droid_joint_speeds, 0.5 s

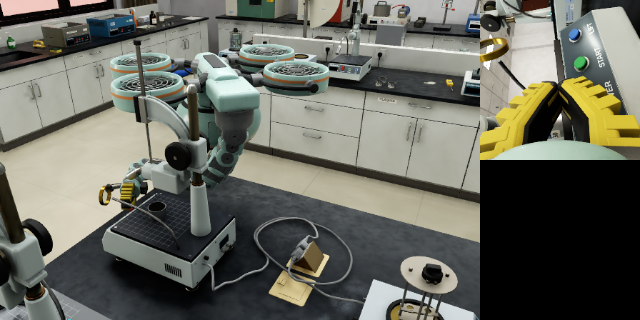R joints 106 11 15 18 116 -34 -166, 281 -389 133, 97 -23 -5, -6 -4 -100, 0. Torso joints 478. Camera 1485 -333 879, -86 24 -46, 28 96 -1

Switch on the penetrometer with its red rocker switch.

[0.01, -0.01, 0.00, 0.02, 0.01, 0.01, 0.03, 1.00, 0.000]
